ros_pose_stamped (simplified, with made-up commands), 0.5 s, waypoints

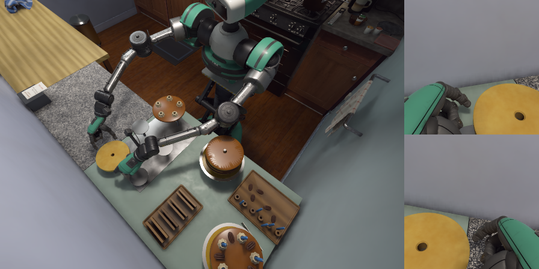R 737 -163 70, 11 41 -91, 98 -20 3, 56, tips 15 -1 124, 15 95 126, 7 43 74, -10 40 66, -21 39 60. L 741 -4 70, 9 -55 -83, -99 -14 -2, 56, tips 15 1 124, 15 -95 125, 7 -43 74, -10 -40 66, -21 -39 59. Base. Camera 728 462 887, -37 -33 -87, -68 73 1
right_pose: {position: {x: 0.7368, y: -0.1630, z: 0.0705}, orientation: {x: -0.753, y: -0.621, z: -0.176, w: 0.127}}
right_gripper: {position: 0.0555}
right_thumb: {thumb_x: 0.0153, thumb_y: -0.0013, thumb_z: 0.1242}
right_index: {index_x: 0.0154, index_y: 0.0953, index_z: 0.1257}
right_middle: {middle_x: 0.0066, middle_y: 0.0432, middle_z: 0.0742}
right_ring: {ring_x: -0.0097, ring_y: 0.0403, ring_z: 0.0663}
right_little: {little_x: -0.0214, little_y: 0.0389, little_z: 0.0596}
left_pose: {position: {x: 0.7413, y: -0.0037, z: 0.0700}, orientation: {x: 0.720, y: -0.630, z: 0.225, w: 0.183}}
left_gripper: {position: 0.0558}
left_thumb: {thumb_x: 0.0147, thumb_y: 0.0015, thumb_z: 0.1241}
left_index: {index_x: 0.0151, index_y: -0.0951, index_z: 0.1255}
left_middle: {middle_x: 0.0065, middle_y: -0.0434, middle_z: 0.0743}
left_ring: {ring_x: -0.0097, ring_y: -0.0400, ring_z: 0.0661}
left_little: {little_x: -0.0215, little_y: -0.0394, little_z: 0.0593}
base: {forward: 0.0000, left: 0.0000, turn_left: 0.000}

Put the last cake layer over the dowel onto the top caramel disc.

right_pose: {position: {x: 0.7376, y: -0.1458, z: 0.0598}, orientation: {x: -0.753, y: -0.621, z: -0.176, w: 0.126}}
right_gripper: {position: 0.0551}
right_thumb: {thumb_x: 0.0153, thumb_y: -0.0012, thumb_z: 0.1243}
right_index: {index_x: 0.0154, index_y: 0.0954, index_z: 0.1257}
right_middle: {middle_x: 0.0066, middle_y: 0.0432, middle_z: 0.0743}
right_ring: {ring_x: -0.0097, ring_y: 0.0402, ring_z: 0.0664}
right_little: {little_x: -0.0212, little_y: 0.0389, little_z: 0.0596}
left_pose: {position: {x: 0.7411, y: -0.0218, z: 0.0592}, orientation: {x: 0.721, y: -0.630, z: 0.223, w: 0.182}}
left_gripper: {position: 0.0554}
left_thumb: {thumb_x: 0.0148, thumb_y: 0.0014, thumb_z: 0.1241}
left_index: {index_x: 0.0152, index_y: -0.0953, index_z: 0.1254}
left_ring: {ring_x: -0.0098, ring_y: -0.0400, ring_z: 0.0659}
left_little: {little_x: -0.0209, little_y: -0.0396, little_z: 0.0585}
base: {forward: 0.0000, left: -0.0001, turn_left: 0.000}
